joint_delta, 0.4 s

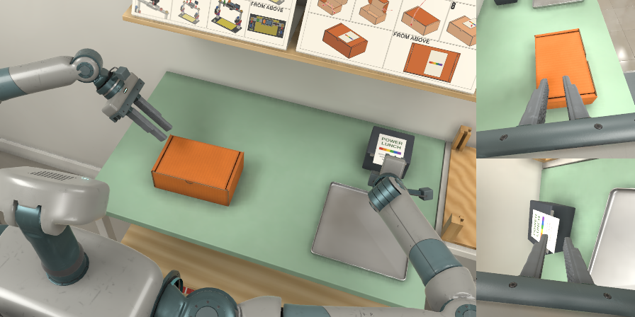R joints 100 77 -110 112 -137 40 -31, 698 -492 98, 81 0 -59, -59 0 -81, 30. L joints 86 51 -80 110 113 -58 -33, 577 97 147, 4 -71 -71, -100 -5 0, 27. Torso joints 609. Base. Camera -221 -387 1157, 60 20 -78, 34 -94 1

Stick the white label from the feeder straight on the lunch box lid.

R489457507443513483495500 L500501500501500500501500 B500500500
